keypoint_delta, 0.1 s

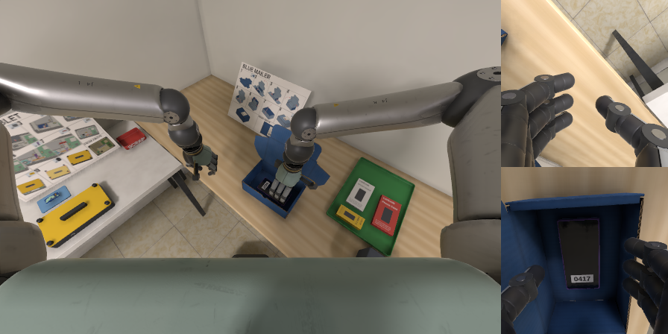R 132 580 296, 0 100 1, -59 1 -80, 80, tips 0 -50 144, 23 47 147, 0 47 147, -23 47 147. L -177 543 360, -2 99 17, -100 -1 -3, 22, tips 0 21 145, 23 -19 147, 0 -19 147, -23 -19 147. Base. Head 0 56. Camera 697, 0 83 56, 100 0 0

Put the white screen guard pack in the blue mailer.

R539497465497501496503500503t500501500i500501500m500500500r500501500 L501500500495499500504499500t500500500i500500500m500500500r500500500 B500500500
